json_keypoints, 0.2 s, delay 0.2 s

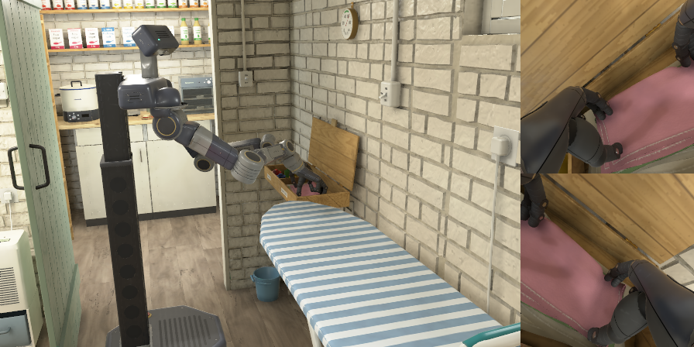R 631 -69 17, 0 1 -100, 100 -5 0, 78, tips 15 0 124, 24 94 125, 6 92 125, -10 41 66, -22 39 59. L 653 102 23, 16 -4 -99, -98 7 -16, 46, tips 15 -16 124, 23 -77 126, 6 -77 125, -10 -40 66, -21 -39 60. Base. Camera -1 -1913 651, 22 94 -26, 97 -23 -3
{"right": {"points": [631.2, -70.8, 137.0, 582.6, -67.0, 16.9, 680.2, -71.7, 17.0], "thumb": [14.9, 0.4, 124.0], "index": [24.0, 94.2, 125.1], "middle": [6.1, 92.1, 124.6], "ring": [-9.9, 40.6, 66.1], "little": [-21.6, 39.4, 59.3]}, "left": {"points": [634.0, 107.4, 141.5, 620.7, 104.5, 17.8, 685.7, 99.7, 28.5], "thumb": [15.2, -16.3, 124.2], "index": [23.4, -77.3, 125.6], "middle": [6.3, -77.4, 125.3], "ring": [-9.8, -40.0, 66.0], "little": [-21.0, -38.9, 59.7]}, "base": [0.0, 0.0, 0.000]}

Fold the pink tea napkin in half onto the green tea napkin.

{"right": {"points": [633.0, -69.5, 134.4, 594.1, -64.3, 14.5, 671.8, -72.0, 14.3], "thumb": [15.4, 17.7, 124.6], "index": [22.9, 85.1, 125.9], "middle": [6.2, 84.2, 124.7], "ring": [-9.9, 40.6, 63.6], "little": [-20.6, 39.4, 57.3]}, "left": {"points": [634.9, 111.3, 140.3, 621.2, 109.3, 16.6, 685.6, 100.1, 27.2], "thumb": [14.9, -16.0, 124.2], "index": [23.4, -77.3, 125.5], "middle": [6.3, -77.5, 125.3], "ring": [-9.9, -40.1, 66.0], "little": [-20.7, -38.8, 59.8]}, "base": [0.0, -0.1, 0.000]}
